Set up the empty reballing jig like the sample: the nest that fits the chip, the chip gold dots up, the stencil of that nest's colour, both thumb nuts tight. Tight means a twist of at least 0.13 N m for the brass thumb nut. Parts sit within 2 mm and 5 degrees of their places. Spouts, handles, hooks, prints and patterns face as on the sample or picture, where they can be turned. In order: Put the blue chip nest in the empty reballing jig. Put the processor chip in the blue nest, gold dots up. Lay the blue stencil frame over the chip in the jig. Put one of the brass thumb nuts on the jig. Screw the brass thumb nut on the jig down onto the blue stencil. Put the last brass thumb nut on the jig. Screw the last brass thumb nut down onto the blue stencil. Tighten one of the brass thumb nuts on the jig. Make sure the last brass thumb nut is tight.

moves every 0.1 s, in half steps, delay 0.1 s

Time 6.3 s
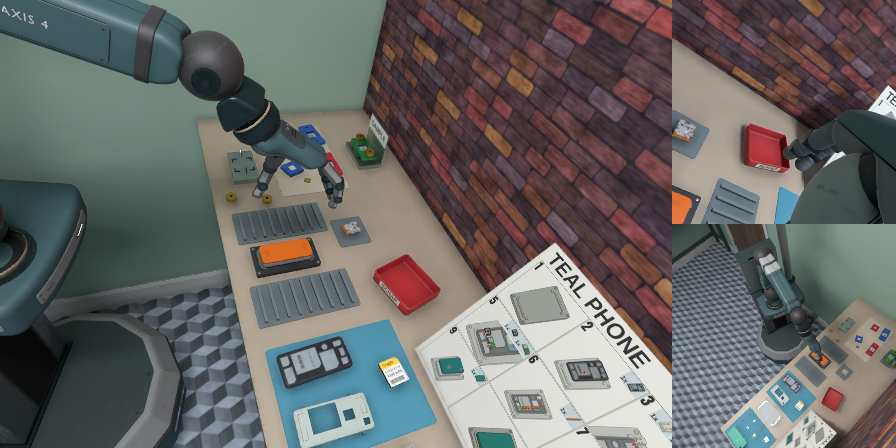C545 R499607373500600500600500505096t515488623i521606624m504606625e383539362

hold
Rm500498500
Ri498500500m500481499
Ri496500500m500456485
Ri495500500m501444462
Rm502458456
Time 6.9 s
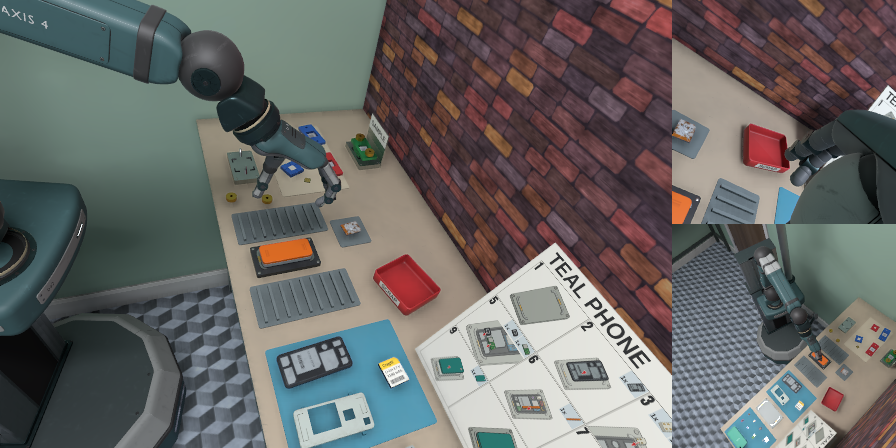C545 R499607373500600500600500505081t515488623i518606624m504563610e383539362

Ri498500500m502481468
hold
Rm501498493
Rt500501500i499499500m500500495
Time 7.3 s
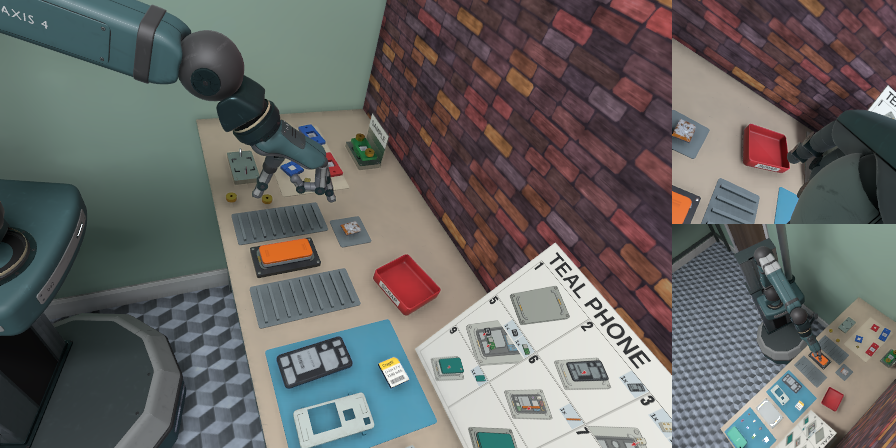C545 R499607373500600500600500505071t515488623i516605624m506543578e383539362

R497502487500502500500t500503501i499496501m500500496
R496504469501508503500t500511503i500489503m500500497
R492508446500512504500t500503501i500499501m500500499
R488512427501516507500t500501500i500500501
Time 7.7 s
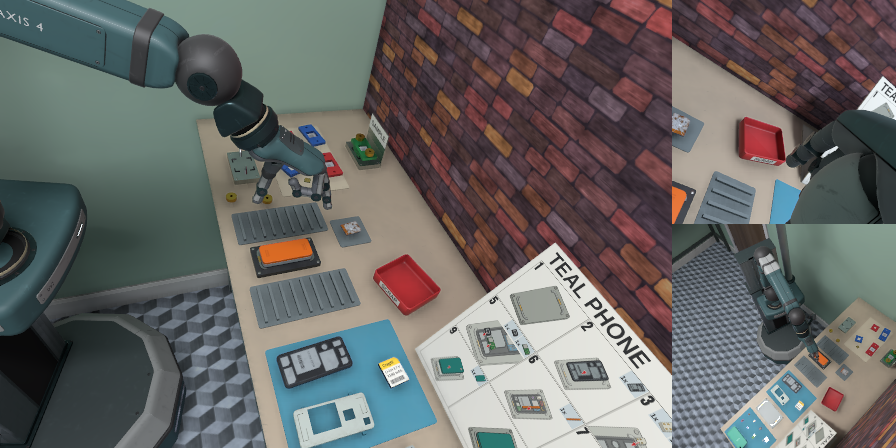C545 R498608367498600501600502500061t515495625i515598626m506543574e383539362

R484514409500520509500t500501500i500499500
R482514399500522509500t500506501i500492501m500500498
R477514396502524510500t500504501i500497501m500500501
R470516395502524510500t500516502i500489501m500500498
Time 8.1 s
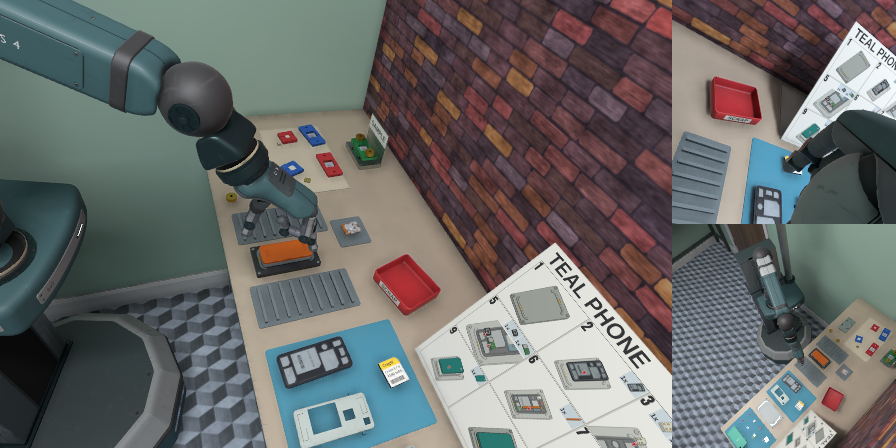C545 R494610347492600502598508484055t515497625i515591628m506543573e383539360

R466516395502524510500t500500499i500506498m500500502
R462516398502524510500i500505498m500500501
R457516399502524510500t500495498i500506498
R453516399502524510500t500499500i500501500
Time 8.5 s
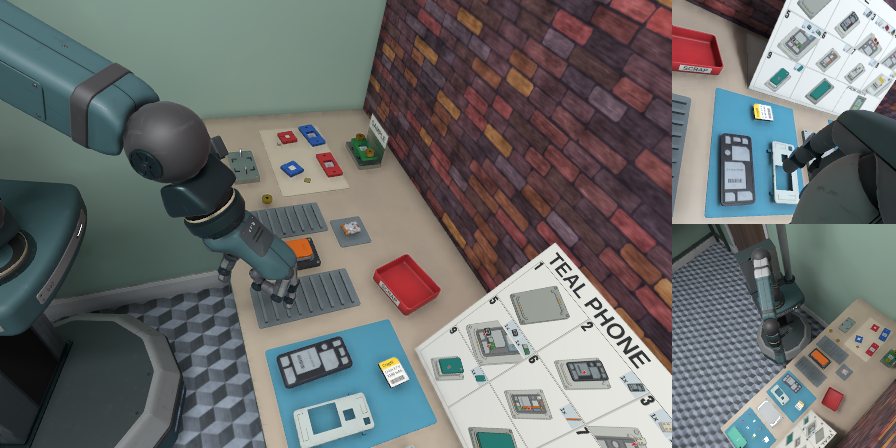C545 R486614327486599506593516466055t515499625i515595626m506543574e384539358

R449516402503524511500t500514501i500486501m500500498
R444516407504524509500t500504500i500497500m500501500
R439516408504526509500t500500499i500500499m500500501
R434516410504526509500t500497498i500503498m500500501
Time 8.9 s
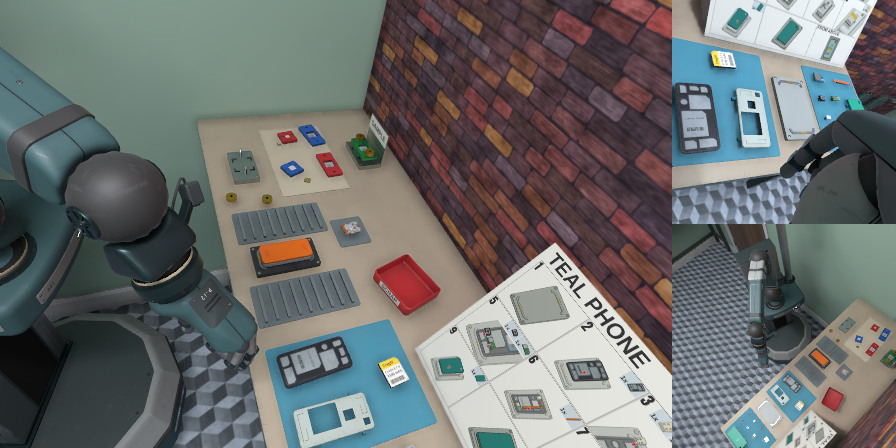C545 R475617308481597512584523450047t515505625i515590626m506544574e384540356

R430516413504524509500t500501495i500499497
R427518418504524509500t500503495i500496495
R423518422505526507500t500508496i500492497
R419518425507526508500t501515501i501485499m500500497
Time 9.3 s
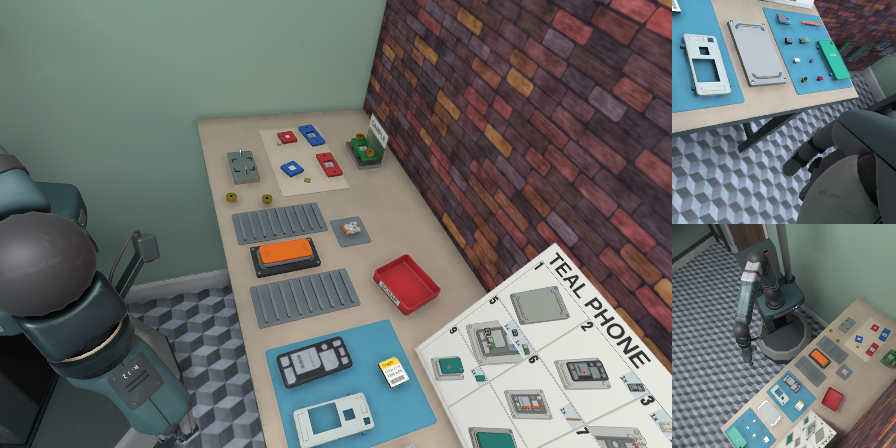C545 R460621292478595520571530437042t515508620i515586622m506544574e384540353

R415518430507526508500t500501497i500498493m499500500
R412518435507526508500t500501495i500501496m500500501
R411516441507524508500t500505497i500497500m500500499
R415516447508524506500t499498496i499501496m500500501
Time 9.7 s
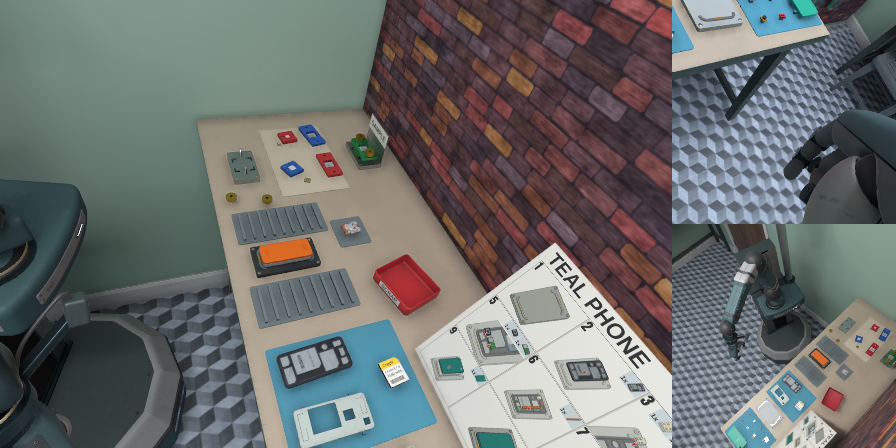C545 R443625279477593530556538426033t516514617i515581618m506544574e383540349

R423514454506520505500t500499492i500500492
R433512464504518505500i500503492
R448510474505514503500t500501493i500499493
R463508481504510502500t500504500i501495499m500500499
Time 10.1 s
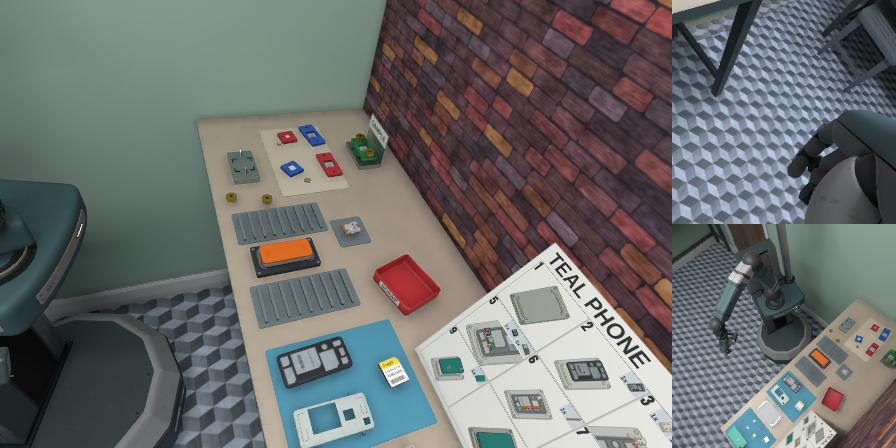C545 R429627272479590537544543421033t516514609i515580610m506543575e382541346

R476504485t500510499i501490497m500500497
Rt500502499i500498499m500500499
R496500498500500500500t501505497i501497497m500500498
Rt500495498i499506499m500500502
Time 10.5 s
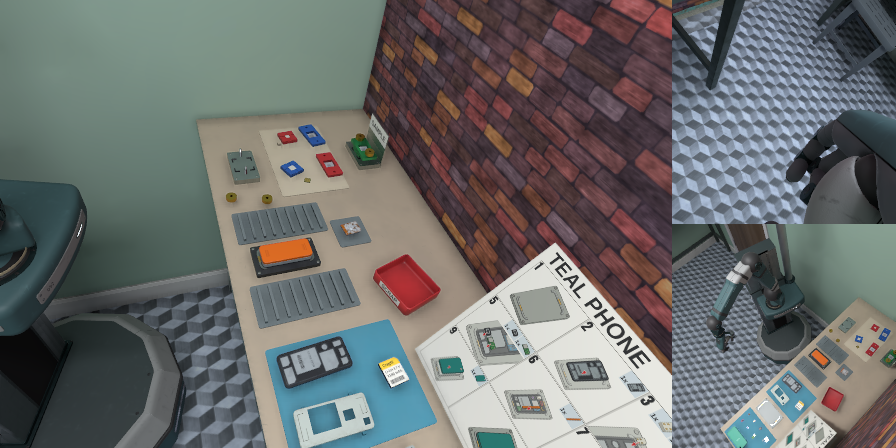C545 R427628270480590538543543420024t516519608i516574607m506544573e382541346

Rt500496499
Ri499504501 B500500502
B500500506
B500500514
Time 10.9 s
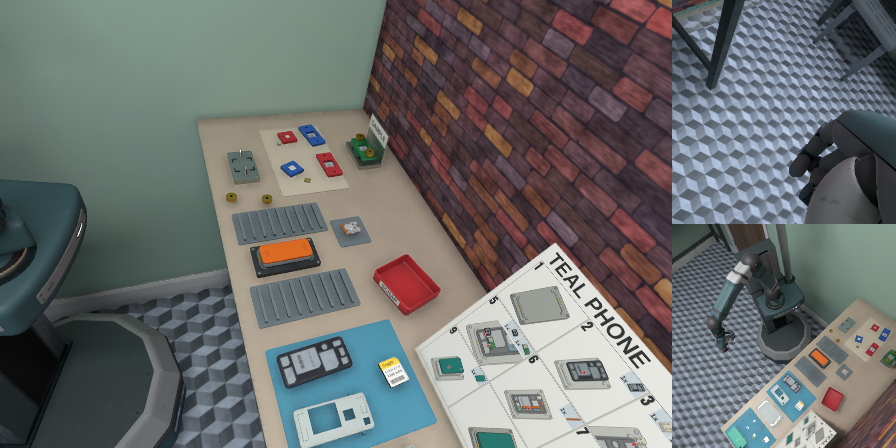C545 R427628270479590538543543421030t516516607i516578608m506544574e382541346

B500500522
B500500529
R502500501 B500500535
B500500542
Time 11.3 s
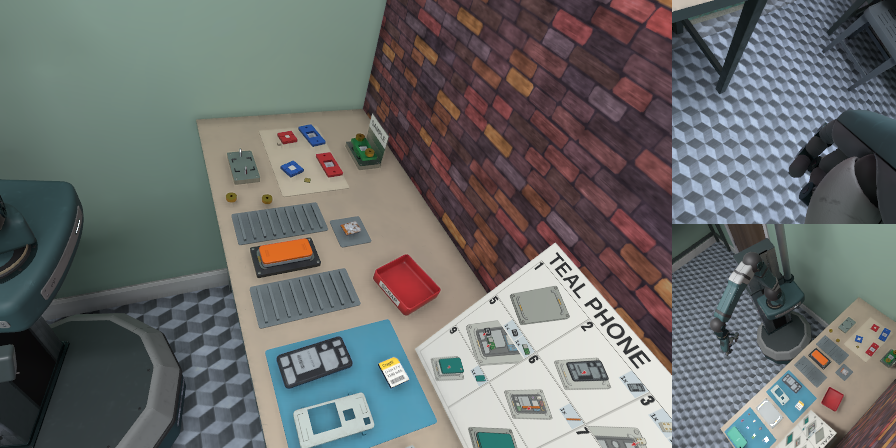C545 R434628276476590536549543424030t516516607i516578608m506544574e383541348

B500500548
B500500554
B500500559
B500500564
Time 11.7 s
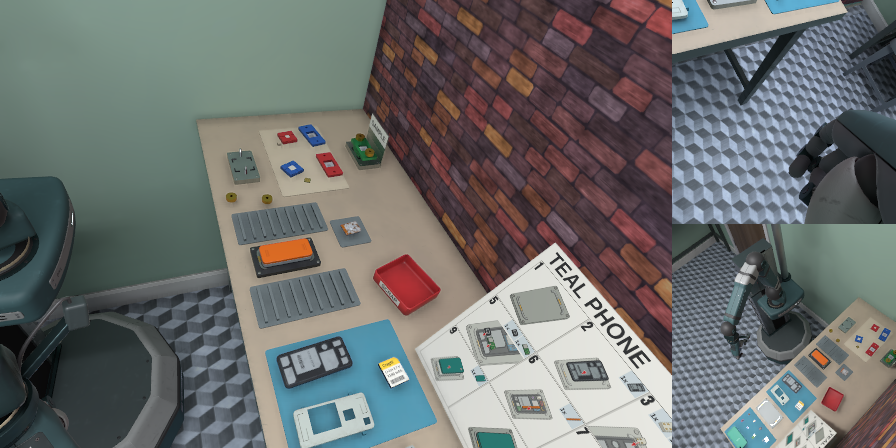C545 R447628289471590532561543433030t516516607i516578608m506544574e385541352

B500500569
B500500573
R501500503 B500500577
B500500579
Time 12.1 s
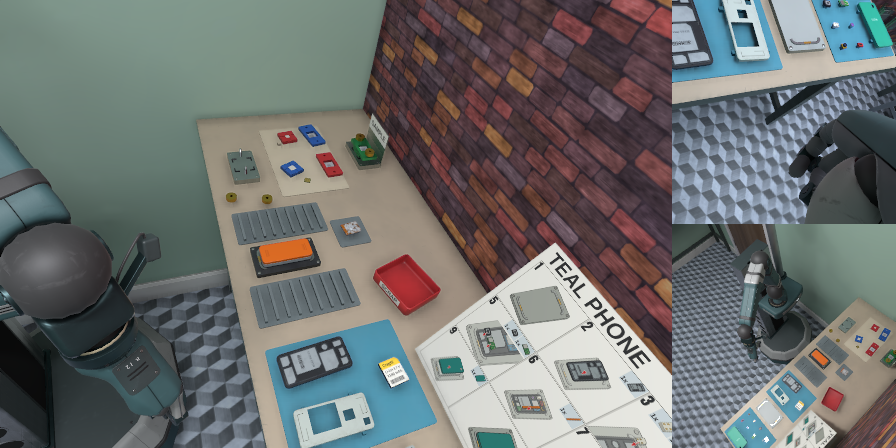C545 R459628307466590526572543446030t516516607i516578608m506544574e386541356

B500500582
B500500583
B500500585
B500500585
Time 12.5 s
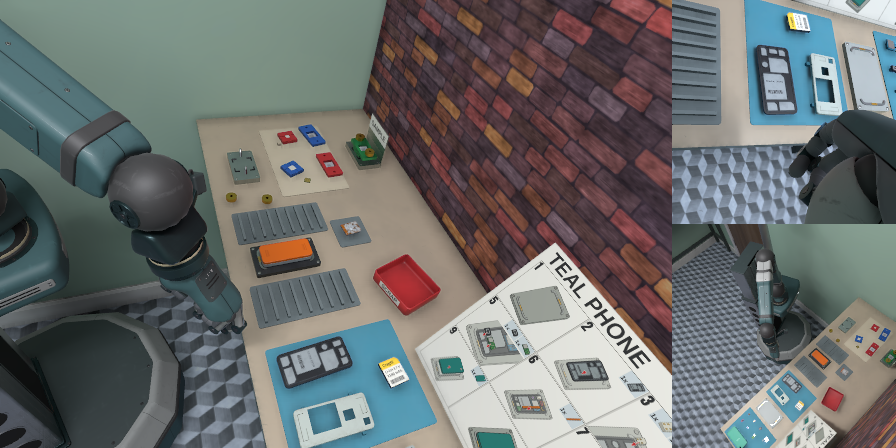C545 R470628337460590516584543468030t516516607i516578608m506544574e386541365

B500500585
B500500585
B500500584
B500500581
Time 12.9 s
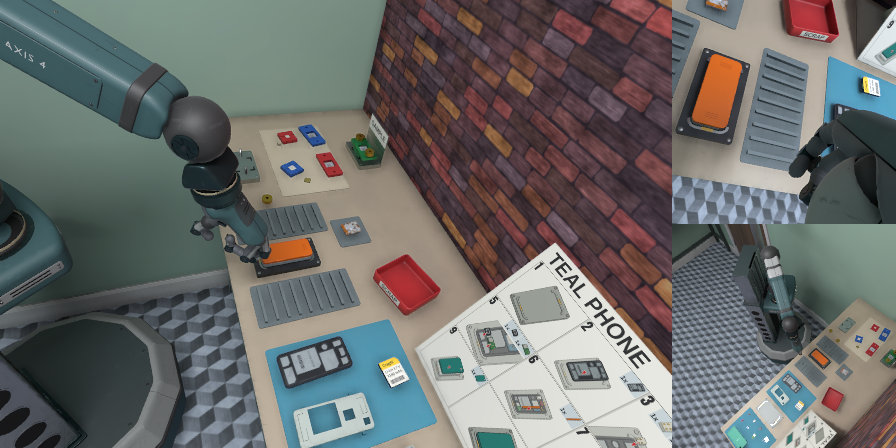C545 R472628366457590505590543490030t516516607i516578608m506544574e384541372

B500500578
B500500575
B500500571
B500500567
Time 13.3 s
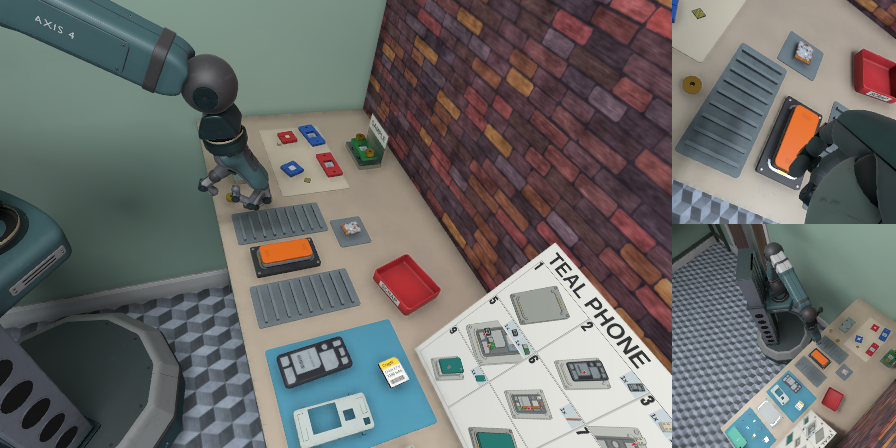C545 R468628391457590495590543510030t516516607i516578608m506544574e381541377

B500500562
B500500557
R501500498 B500500551
B500500545
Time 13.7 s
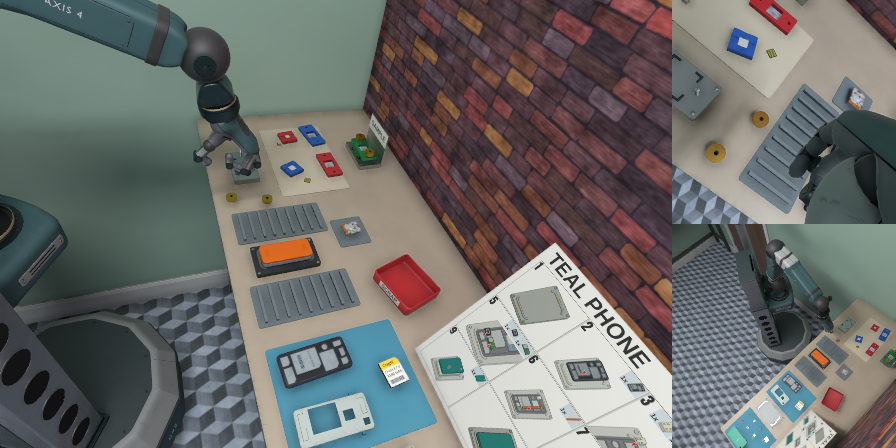C545 R461628410459590488586543526030t516516607i516578608m506544574e378541381

B500500538
B500500531
B500500525
B500500518
